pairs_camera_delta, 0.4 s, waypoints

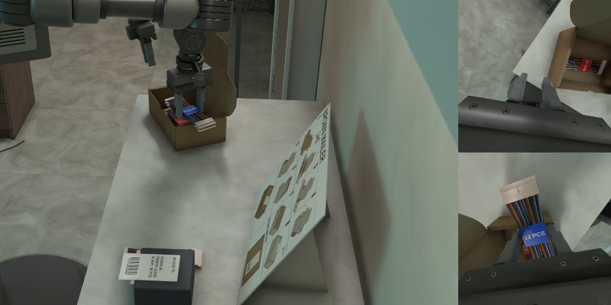R -104 -111 1814, -3 84 54, -85 26 -46, 50. L -235 -274 2035, 16 87 47, 38 39 -84, 29. Base. Camera 1010, 3 -84 -54

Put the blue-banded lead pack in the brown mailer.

R: position x=-22 y=-61 z=+96 rotation rx=+0.1 ry=+7.2 rz=+4.4 grip=-7 | L: position x=+0 y=+0 z=+0 rotation rx=-0.1 ry=+0.0 rz=-0.1 | base forward=+0 left=+0 turn_left=+0.0
